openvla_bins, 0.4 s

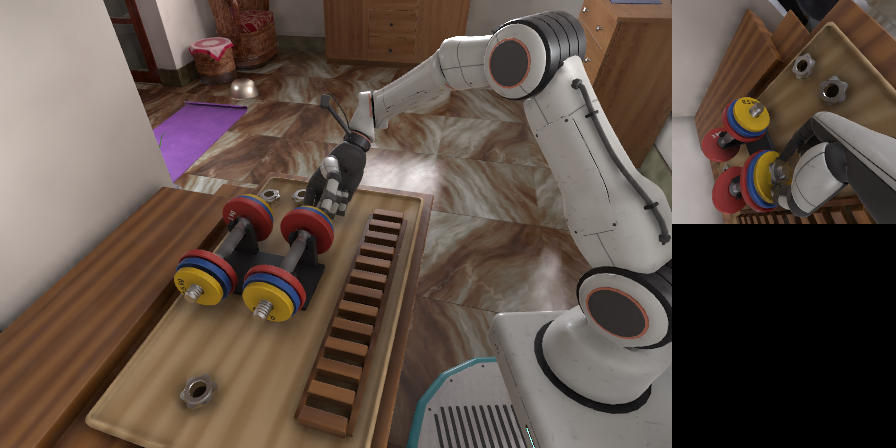R -45 -19 816, -18 74 -65, -50 50 71, 24, tips 16 34 176, 23 95 177, 9 64 89, -14 61 79, -31 59 73. Base. Camera 596, -4 -76 -65

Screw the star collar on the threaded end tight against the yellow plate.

128 127 128 128 128 128 89 132 113 128 127 145 128 128 127 134 128 125 136 127 127 131 128 128 128
